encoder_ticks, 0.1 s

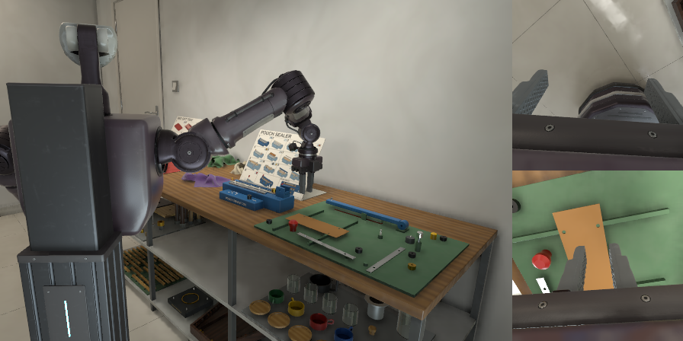R joints -8 122 -13 86 -69 33 57, 387 -592 884, 1 -1 -100, 56 -83 1, 26. L joints 23 -5 7 77 -37 -103 32, 554 185 648, 0 0 -100, 0 -100 0, 110. Torso joints 579. Base. Camera -784 -336 1237, 97 -6 -23, -6 -100 2
1952,3437,1903,3027,1263,2420,2699,26,2313,1988,2127,2929,1625,881,2415,110,579,0,0,2048

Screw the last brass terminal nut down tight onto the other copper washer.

2080,3435,1753,3047,1270,2416,2588,26,2313,1987,2127,2931,1625,880,2414,110,577,0,0,2048
